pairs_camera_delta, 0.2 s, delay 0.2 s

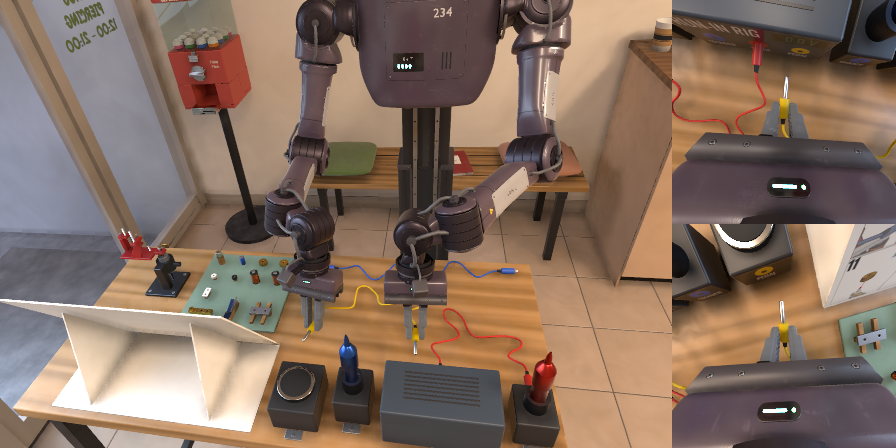R -46 198 915, -1 92 39, -92 -16 37, 13. L 152 205 866, 7 93 37, -99 0 17, 13. Base. Camera 772, -11 -79 -61

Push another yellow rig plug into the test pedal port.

R: position x=-3 y=+31 z=-12 rotation rx=-1.2 ry=-9.2 rz=-7.3 grip=-13 | L: position x=-15 y=+33 z=-5 rotation rx=+0.4 ry=+2.2 rz=+2.1 grip=-13 | base forward=+0 left=+0 turn_left=+0.0
